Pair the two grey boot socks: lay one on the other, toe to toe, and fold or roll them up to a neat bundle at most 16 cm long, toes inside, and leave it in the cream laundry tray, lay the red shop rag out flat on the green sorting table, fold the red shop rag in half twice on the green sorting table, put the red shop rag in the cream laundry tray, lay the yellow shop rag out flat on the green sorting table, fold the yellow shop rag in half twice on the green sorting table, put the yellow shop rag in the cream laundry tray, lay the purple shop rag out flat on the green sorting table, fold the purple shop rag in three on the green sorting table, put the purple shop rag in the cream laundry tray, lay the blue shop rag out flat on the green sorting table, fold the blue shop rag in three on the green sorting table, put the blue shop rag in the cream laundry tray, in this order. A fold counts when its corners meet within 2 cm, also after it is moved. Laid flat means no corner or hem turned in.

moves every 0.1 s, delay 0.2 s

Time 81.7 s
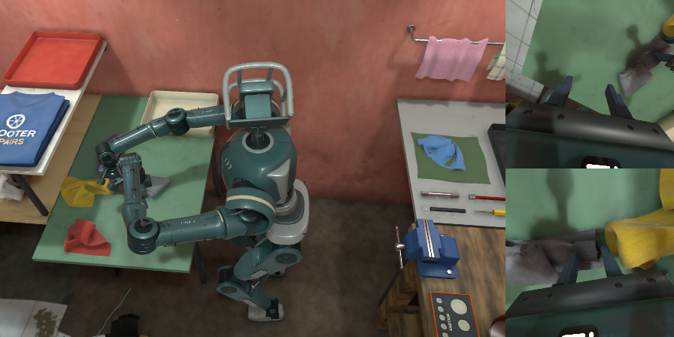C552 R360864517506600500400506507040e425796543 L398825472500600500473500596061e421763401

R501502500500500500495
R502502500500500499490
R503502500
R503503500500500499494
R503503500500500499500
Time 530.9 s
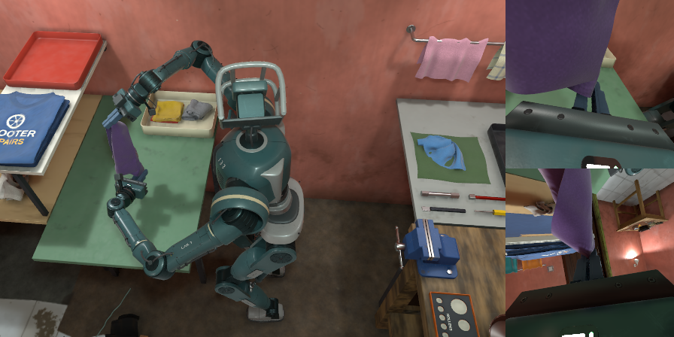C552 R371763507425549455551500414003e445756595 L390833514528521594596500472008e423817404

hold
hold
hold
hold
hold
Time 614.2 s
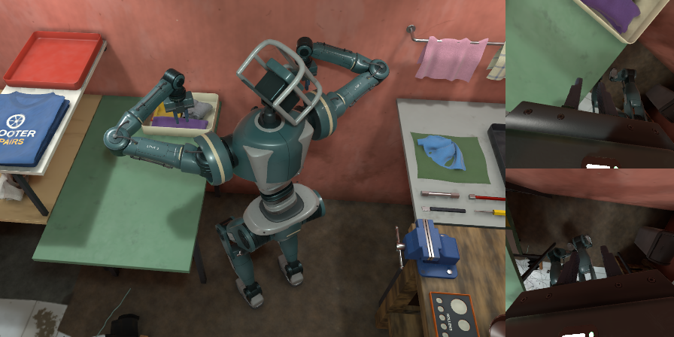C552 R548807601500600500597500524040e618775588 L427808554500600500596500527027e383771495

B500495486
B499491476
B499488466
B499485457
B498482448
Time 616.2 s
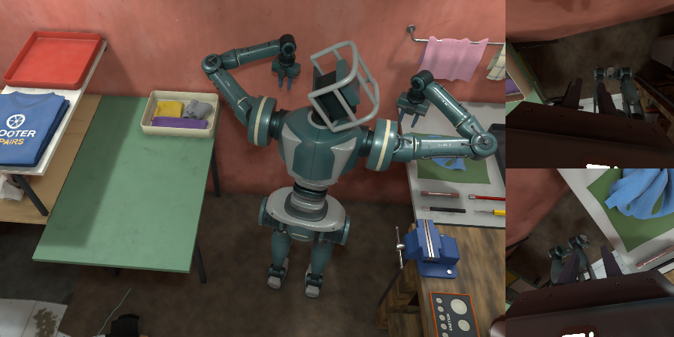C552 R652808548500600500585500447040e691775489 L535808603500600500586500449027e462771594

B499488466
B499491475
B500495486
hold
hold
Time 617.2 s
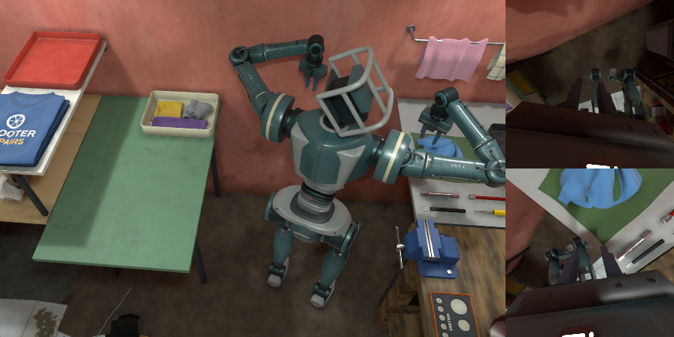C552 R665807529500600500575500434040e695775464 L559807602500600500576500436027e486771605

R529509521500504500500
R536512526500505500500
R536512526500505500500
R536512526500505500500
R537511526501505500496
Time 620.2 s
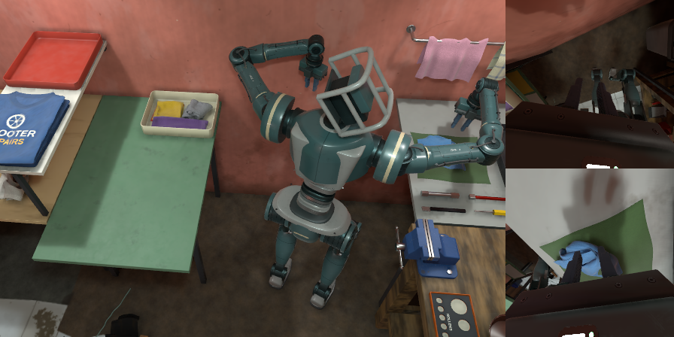C552 R709826560482598496594516469030e697779491 L559808602500600500576500436027e486771605

R499503499501484505500
R499503498501484505500
R499503498500484504500
R499503499500484504500
R498503499500484504500
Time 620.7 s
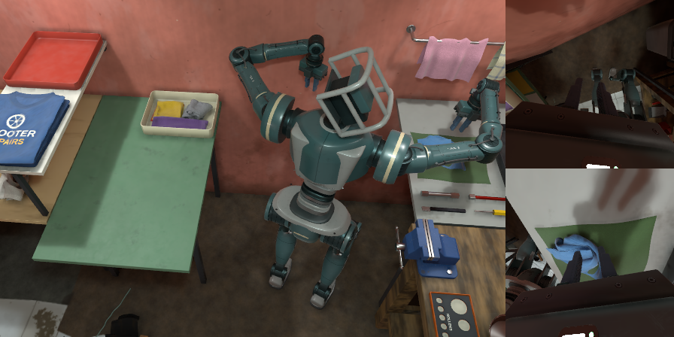C552 R708828559476597491597524498030e697779494 L559808602500600500576500436027e486771605

R499503498501484505500
R499503499501484505500
R499503499500484505500
R498503498500484504500
R498503498501484504500
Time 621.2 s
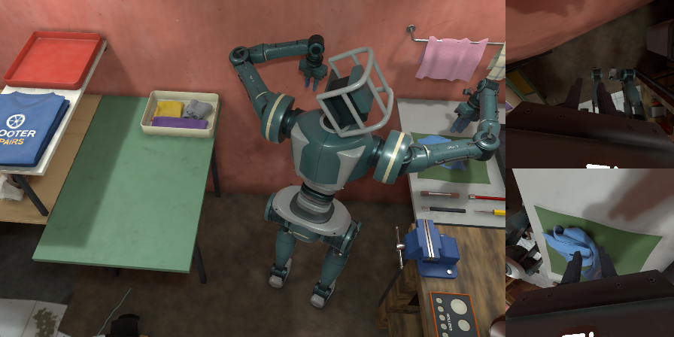C552 R708829558472595484591532527030e696780498 L559808602500600500576500436027e486771605

R499503498501484504500
R499503499500484505500
R499503499500484505500e498498507
R499503499501485504500
R500502499500491502500
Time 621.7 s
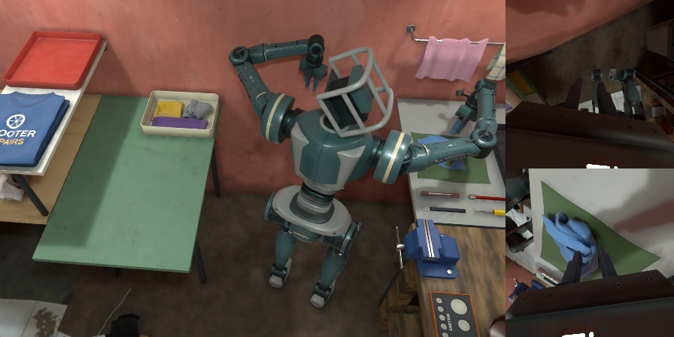C552 R707831558470592476576538553030e695781502 L559808602500600500576500436027e486771605

R500501499500496501500
R500500500500499500500
hold
R499501500
R498506498
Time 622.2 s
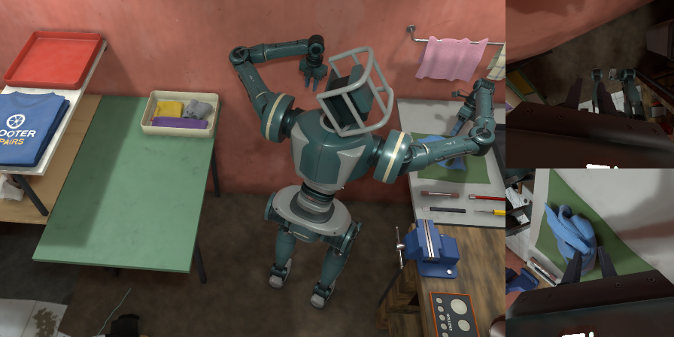C552 R707832557470591472566541564030e695781503 L559808602500600500576500436027e486771605

R496512496
R495513495
R496510496500500500494
R497505497
R497502498500500500490
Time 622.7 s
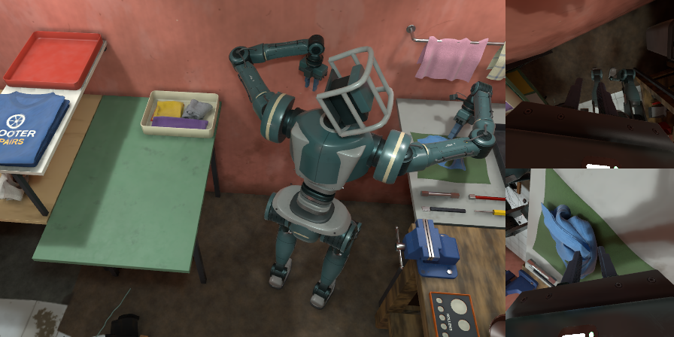C552 R705836556471591472566541563030e695783501 L559808602500600500576500436027e486771605

R497502498
R498502498500500500495
R498501498
R498501498
hold
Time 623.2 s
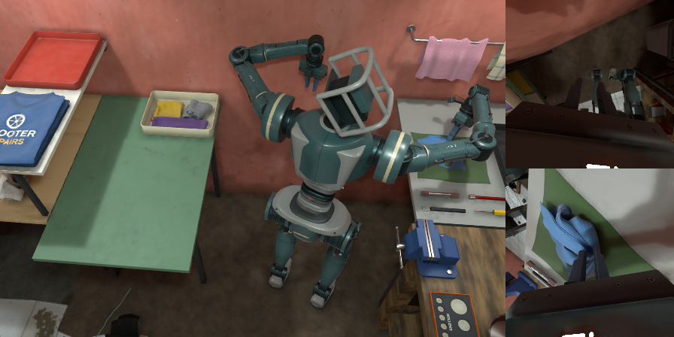C552 R704838555471591472566541563014e696783500 L559808602500600500576500436027e486771605

hold
hold
R499501499500500500495
R498502498500500500493
R497503497
R498502498
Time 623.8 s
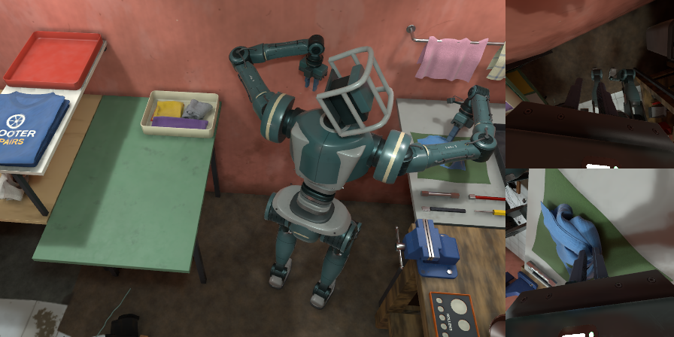C552 R703838554471591472566541563008e696784499 L559808602500600500576500436027e486771605

R499501499
hold
R500501499500500500495
hold
hold
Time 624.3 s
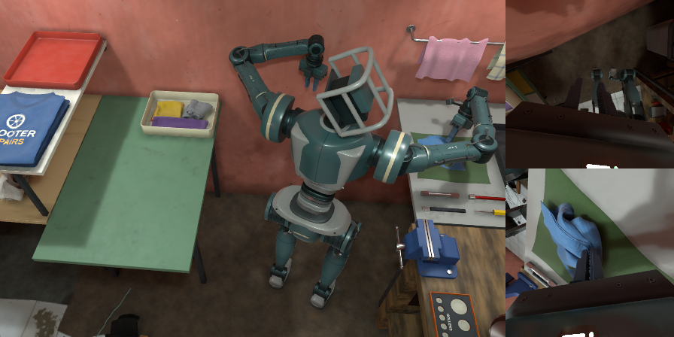C552 R702839553471591472566541563004e696784498 L559808602500600500576500436027e486771605

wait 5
R497492499503501499500
R495483498506501497500
R494477497508501496500
R493476497508501497500
R493473497510502497500
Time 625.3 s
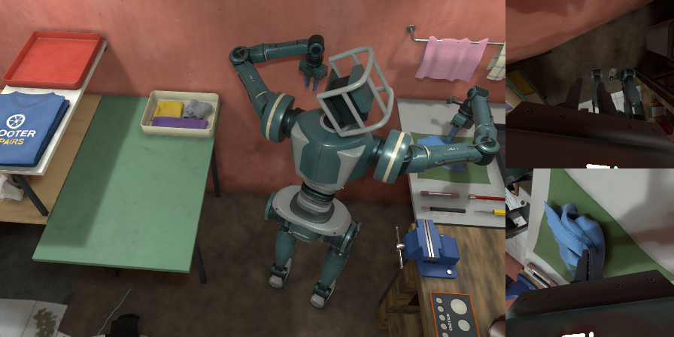C552 R701836552472593476567537564002e697783494 L559808602500600500576500436027e486771605

R492470498511503497500
R491467498512504497500
R490466498512504497500
R492465498513504498500
R493465498513504500500
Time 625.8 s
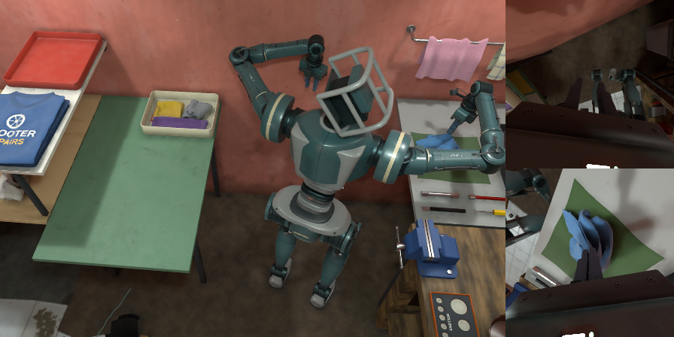C552 R697820551477597495572520567002e697779481 L559808602500600500576500436027e486771605

R495465498514503504500
R496465498514503507500
R497464497515503508500
R497464497515503508500
R497463497515503509500
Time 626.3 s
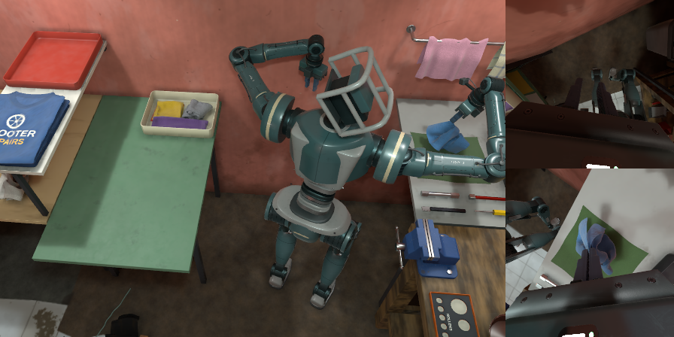C552 R694802550475594521576506565002e696777470 L559808602500600500576500436027e486771605

R497462497515503509500
R497460497514502508500
R497459497513502508500
R496458498513502509500
R496457498513501509500
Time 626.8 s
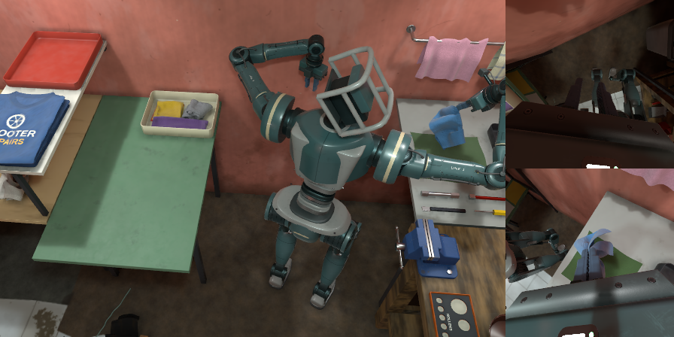C552 R692781548463580547579501562002e694776462 L559808602500600500576500436027e486771605

R497455497512501509500e498494499
R497454497511501508500
R496452498512502508500
R496455498511502508500
R498471498507501505500
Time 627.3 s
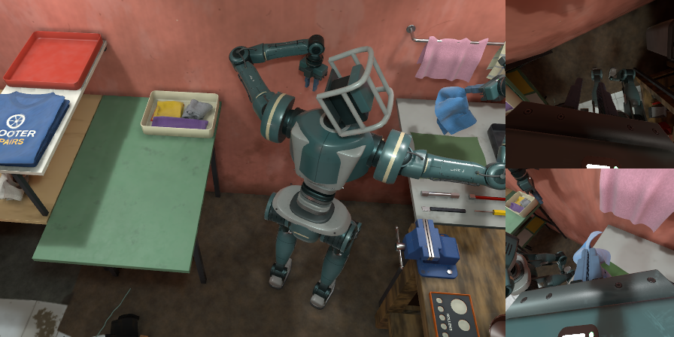C552 R691757546453561564580500560002e694774461 L559808602500600500576500436027e486771605

R499490500503500502500
hold
R500501500
hold
hold
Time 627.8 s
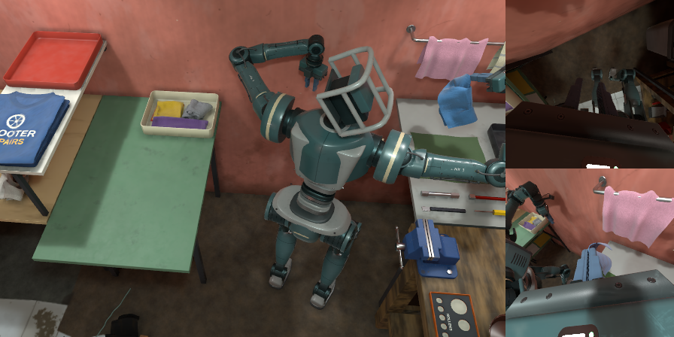C552 R689745546449550570581500558002e694773463 L559808602500600500576500436027e486771605

hold
hold
hold
hold
hold
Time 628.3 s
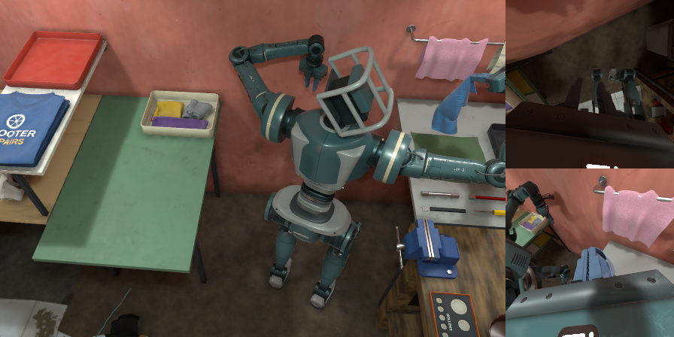C552 R689745546449550570581500558002e694773462 L559808602500600500576500436027e486771605

hold
hold
hold
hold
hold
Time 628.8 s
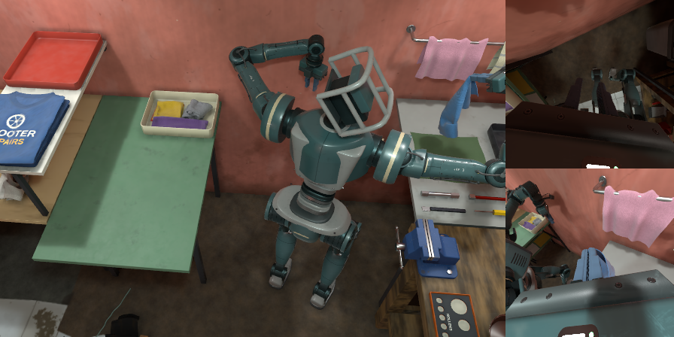C552 R690745546449550570581500558002e694773462 L559808602500600500576500436027e486771605

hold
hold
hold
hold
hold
